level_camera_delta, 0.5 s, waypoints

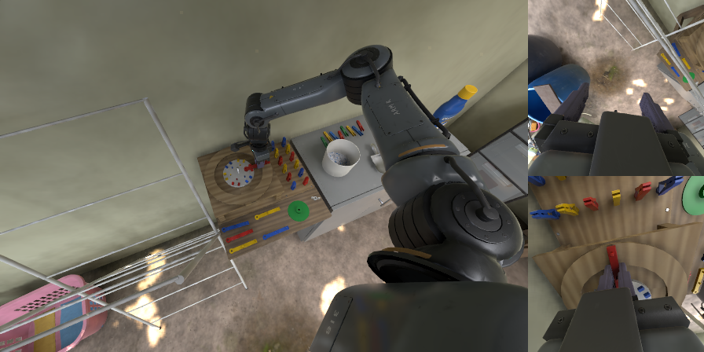R -18 720 447, 0 100 0, 37 0 -93, 13. L -275 281 -176, 0 100 0, 58 0 82, 94. Base. Head -55 62. Camera 835, 0 88 47, 100 0 0

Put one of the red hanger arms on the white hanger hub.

R501501500501501500519 L500500500 B500500500 E503499
